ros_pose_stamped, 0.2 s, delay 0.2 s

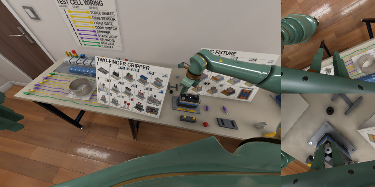R 407 -360 110, 0 -1 -100, 49 -87 1, 17. L 304 295 296, 0 0 -100, 91 40 0, 25. Base. Camera 126 -19 553, 59 -15 -80, -25 -97 0
right_pose: {position: {x: 0.4066, y: -0.3603, z: 0.1096}, orientation: {x: 0.967, y: 0.256, z: 0.000, w: 0.004}}
right_gripper: {position: 0.0168}
left_pose: {position: {x: 0.3043, y: 0.2949, z: 0.2963}, orientation: {x: -0.546, y: -0.838, z: 0.000, w: 0.001}}
left_gripper: {position: 0.0247}
base: {forward: 0.0000, left: 0.0000, turn_left: 0.000}

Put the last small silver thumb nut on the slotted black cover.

right_pose: {position: {x: 0.4063, y: -0.3602, z: 0.1021}, orientation: {x: 0.967, y: 0.256, z: 0.001, w: 0.004}}
right_gripper: {position: 0.0000}
left_pose: {position: {x: 0.3042, y: 0.2948, z: 0.2963}, orientation: {x: -0.546, y: -0.838, z: 0.001, w: 0.001}}
